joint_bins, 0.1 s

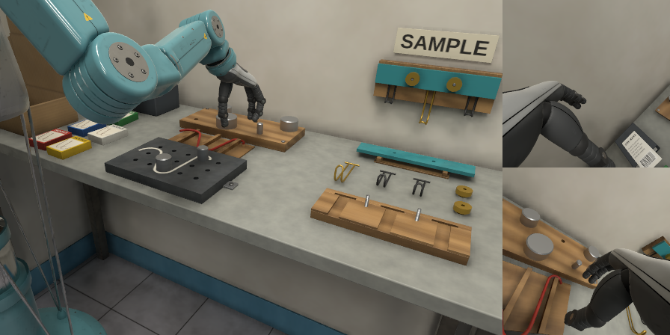R joints 13 37 -15 103 18 -71 37, 479 -349 88, -1 0 -100, 97 -26 -1, 63, tips 15 7 124, 21 86 126, 4 86 126. L joints 95 17 -70 92 57 -97 66, 536 45 414, 0 0 -100, -100 0 0, 96, tips 15 12 123, 21 -106 124, 4 -106 125. Torso joints 414. Base. Camera -193 -853 384, 73 51 -45, 58 -81 2

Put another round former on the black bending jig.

144 121 125 107 126 131 124 169 128 128 128 128 128 128 128 128 128 128 128 128 128 128 128 128 255 128 128 128 128 128 128 128 128 128 128 128 128 128
